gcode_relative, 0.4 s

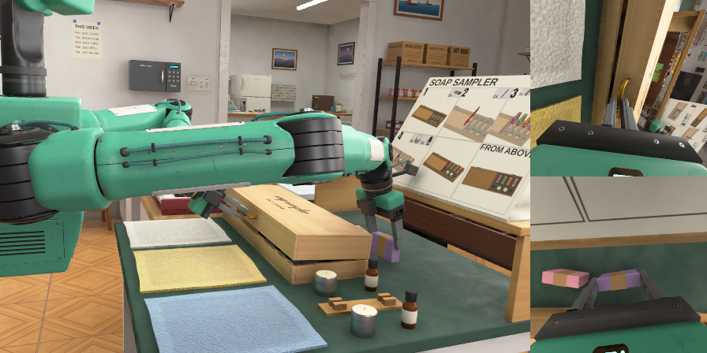R 799 -96 64, 30 4 -95, 12 -99 0, 75. L 515 115 87, 86 -1 -52, 52 0 86, 9. Base. Camera 153 -957 379, 36 92 -17, 93 -36 5

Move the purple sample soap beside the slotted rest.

T1 G91 G1 X-8.0 Y-37.7 Z4.7 A0.1 B0.0 C-14.4 S68.7
T2 G91 G1 X0.0 Y0.0 Z0.0 A0.0 B0.0 C0.0 S5.9
